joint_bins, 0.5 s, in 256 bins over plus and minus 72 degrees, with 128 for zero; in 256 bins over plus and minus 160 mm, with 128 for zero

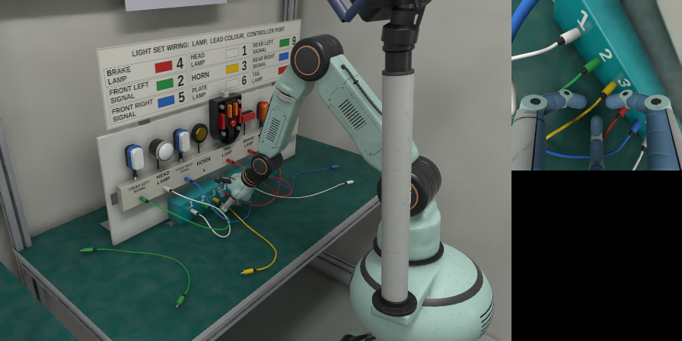R joints -1 32 123 -3 -23 71, 537 18 41, 63 3 -77, 31 -93 21, 31, tips 0 -24 133, 20 11 133, -20 11 133. Torso joints 254. Base. Camera -292 937 774, 54 -71 -44, -79 -62 2

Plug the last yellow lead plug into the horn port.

128 100 149 127 135 129 128 128 123 138 135 132 137 121 132 137 128 128 128 128
